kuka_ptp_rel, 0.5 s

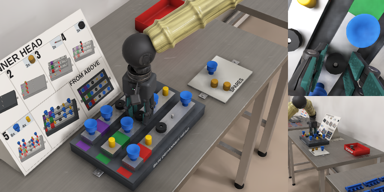R joints 144 33 40 108 -50 -68 139, 687 -173 933, 0 0 -100, 100 -4 0, 38. Torso joints 429. Base. Camera 343 642 1871, 27 -66 -70, -93 -38 0

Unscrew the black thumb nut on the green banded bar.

PTP_REL {A1 0.02, A2 0.02, A3 -0.05, A4 0.09, A5 -0.03, A6 0.09, A7 0.03}
GRIP(16.9)
